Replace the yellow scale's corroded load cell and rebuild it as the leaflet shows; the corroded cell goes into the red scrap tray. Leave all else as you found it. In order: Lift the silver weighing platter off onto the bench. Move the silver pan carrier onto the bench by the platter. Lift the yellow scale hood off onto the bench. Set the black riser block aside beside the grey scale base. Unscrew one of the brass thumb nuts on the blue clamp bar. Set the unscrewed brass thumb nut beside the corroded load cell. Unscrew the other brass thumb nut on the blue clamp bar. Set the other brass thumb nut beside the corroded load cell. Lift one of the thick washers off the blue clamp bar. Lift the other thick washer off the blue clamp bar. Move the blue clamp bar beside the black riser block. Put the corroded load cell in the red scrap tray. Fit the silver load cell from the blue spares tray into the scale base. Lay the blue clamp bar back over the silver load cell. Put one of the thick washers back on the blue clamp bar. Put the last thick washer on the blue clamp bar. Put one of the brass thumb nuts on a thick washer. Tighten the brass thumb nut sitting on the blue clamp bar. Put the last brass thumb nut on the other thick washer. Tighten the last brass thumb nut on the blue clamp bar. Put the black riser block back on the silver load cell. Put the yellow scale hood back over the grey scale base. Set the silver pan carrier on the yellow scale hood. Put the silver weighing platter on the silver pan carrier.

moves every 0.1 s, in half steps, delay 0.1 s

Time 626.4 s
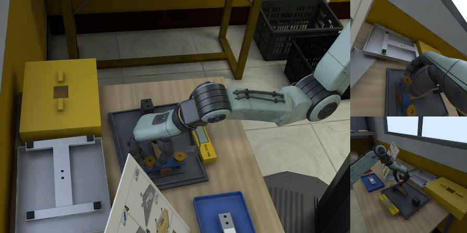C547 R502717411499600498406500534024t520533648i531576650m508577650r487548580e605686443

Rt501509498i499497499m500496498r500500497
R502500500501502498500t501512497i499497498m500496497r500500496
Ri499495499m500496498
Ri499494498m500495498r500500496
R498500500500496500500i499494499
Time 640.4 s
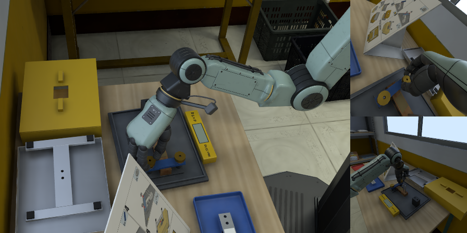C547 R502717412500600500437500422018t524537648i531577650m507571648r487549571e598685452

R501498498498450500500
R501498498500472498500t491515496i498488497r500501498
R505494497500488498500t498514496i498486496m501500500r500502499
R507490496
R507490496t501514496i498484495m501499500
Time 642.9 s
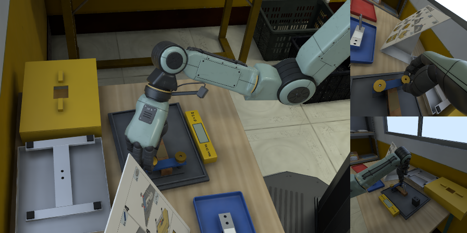C547 R502716411500600499459499409020t518536648i531579651m508572649r487552567e592682453

Rt500498500i500503500m500503501
Rt501493500i500506500m500509501r500499503
Ri499504499m500511500r500498506
R500500500i499501499r500499506
Rt501500500m500502500r500499507
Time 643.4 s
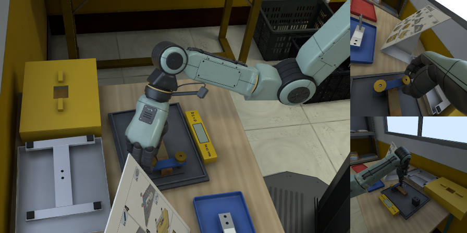C547 R502716411500600499459499409035t518529648i531583650m508583649r487550572e592682453

Ri500499500r500499506
Rr500498505
Ri500499500r500499503
hold
Rr500500501
R501502498502500500500
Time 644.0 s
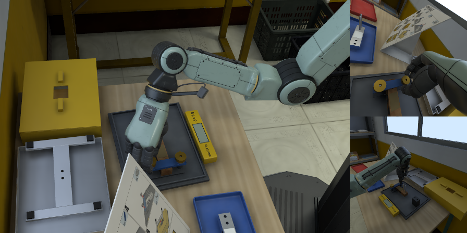C547 R502716411500600499459499409033t519530648i531582650m508582649r487548579e592682453

R505504497502502501500
R505504497502528501500
R504502499500558500500t500499500i500498499
R502500500500570500500t500503500i500495499m500497500
R502500500500570500500t500504500i500495500m500496500
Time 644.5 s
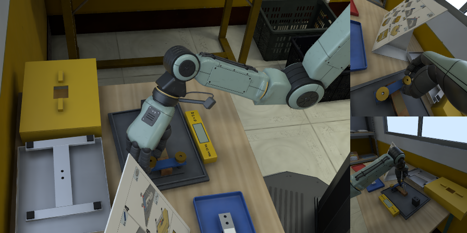C547 R503717411501600500429501429031t519530648i531580649m508582650r487548580e600685452

R500500500500560502500m500496500
R500500500500538502500t500503500i500496500m500496500
R500500500500508502500t500503500i500499500m500496500
R500500500500470500500t501501500i500499500m501500500
R500500500500442500500t501508498i499496499m500498499r500500498
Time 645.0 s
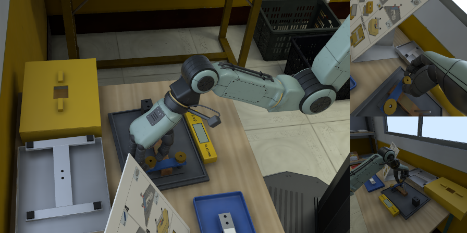C547 R503717411500600500417500444024t519534649i531577650m508576650r487548580e604687451

R499500502500432500500t502514496i499492497m500495497r500500496
R498500500500428500500t502516495i499491497m499493497
R498500500500440498500t502516496i499490498m500493498r500500496
R500498500500466498500i499490498r500500497
R500496500500486500500r500500497
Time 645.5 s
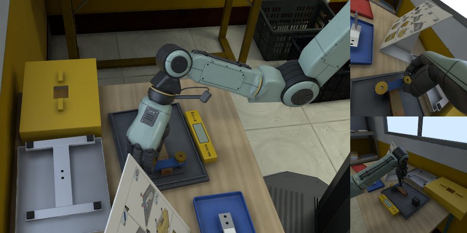C547 R503717411500600501458500409020t520536648i531576650m508575649r487548574e593682452

R500492500500494500500t501516496r500501497
R500492500
Rr500501497
R500498500
Rr500501497
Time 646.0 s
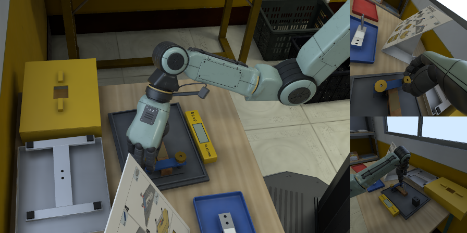C547 R503716411500600501460500408020t519536648i532576650m508575649r487550570e592682452

hold
hold
Ri498490497r500501499
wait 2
R500480500
R500462502500502500500
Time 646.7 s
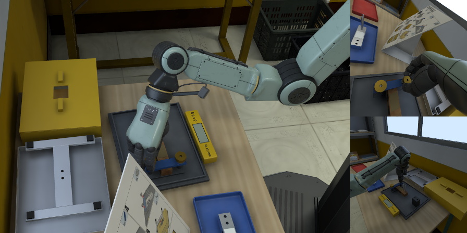C547 R503714411500600501460500408020t519536648i531576650m508575649r487551567e591682452

R496460509500508500500
R491468521500514498500
R482476537500524498500
R477484549500534500500
R476494553500536500500
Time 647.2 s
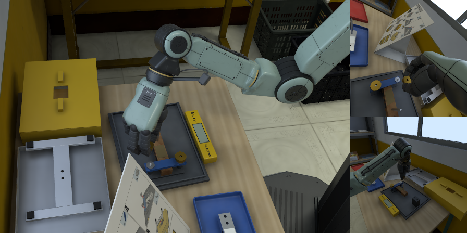C547 R499706419500600500444500417020t519536648i531576650m508575649r487551567e591681454

R476500555500536500500
R476506553500538502500
R476510553502538501500
R476518553502538500500
R476528553500536502500
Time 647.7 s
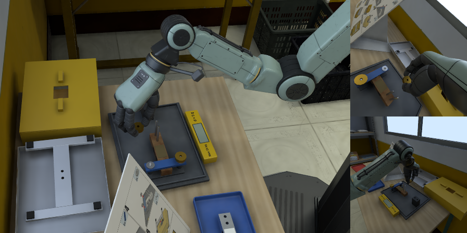C547 R492708434501600500418501443020t519536648i531576650m508575649r487551567e593683458

R477542551500534502500
R482552544502530501500
R488564528502520501500
R495568514500510500500
R497552505
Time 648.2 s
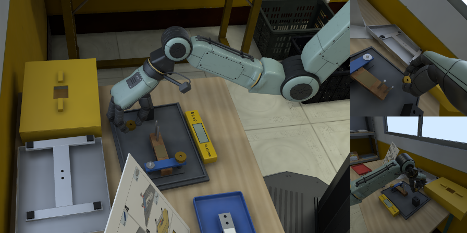C547 R488723444501600500407501463020t519536648i531576650m508575649r487551567e598685459

R500532502
R502516500
Rt502513496i498491497m499495498
R500500500500500502500t502510498i498492498m500497499
hold
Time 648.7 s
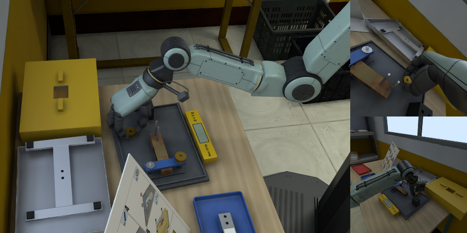C547 R488728444500600500407500463020t519536648i531575650m508575649r487551567e599685459

hold
Rt501508498i499494498m500498499
Rt500503499i500498499m500499499
Rt500500499i500501500m499500500
Rt500499500m500501500
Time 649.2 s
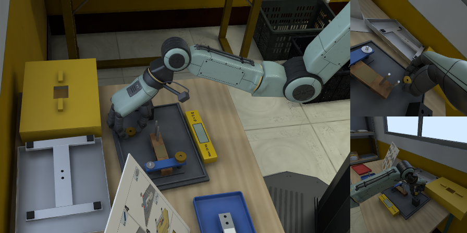C547 R488728444500600500407500463023t520534648i531576650m508576649r487551567e599685459

Ri500501500m500501500
Rt500499500i500501500m500502500
Rt500497500i500503500m500503500
Rt500496500i500504500m500504500
Rt500498500i500504500
Ri500503500
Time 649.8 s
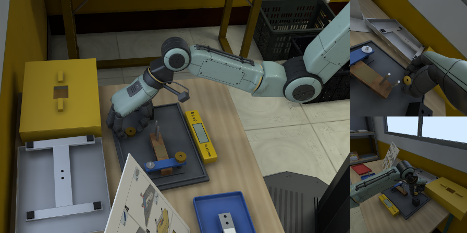C547 R488728444500600500407500463031t519530649i531581650m508580649r487551567e599685459

R500494500i500501500
R500470498
R501442498500502500500t500499500i500502500m500502500r500498504
R509422494502508500500r500497507
R517414486500516500500r500497508
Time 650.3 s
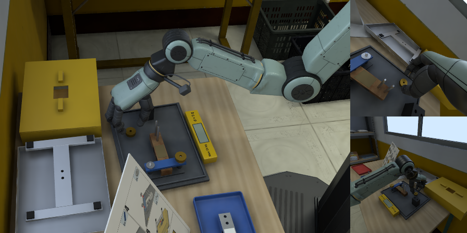C547 R489716443499600501406500466034t519530648i531583650m508582649r487549571e598685459

R527422477500526498500r500499507
R536440471500534498500i500499499r500500505
R540458468500538498500
R541472465501538498500r500500502
R541482465502538500500
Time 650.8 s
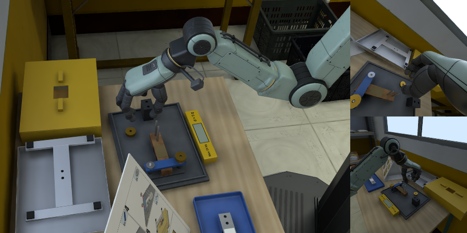C547 R498701435500600500400500497034t519529648i531583649m508583649r487548579e602686453

R541488467500538500500
R540494468500538498500
R539498466500538498500
R541504465501538498500
R541508467501538498500
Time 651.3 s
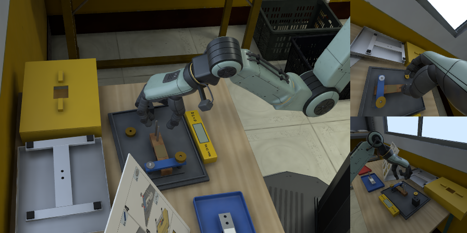C547 R509699426500600500406500534034t519529648i531583649m508583649r487548579e607687447

R540512468500538500500
R540520468500536500500
R540530468501536498500
R536538471501534498500
R524544480500524498500
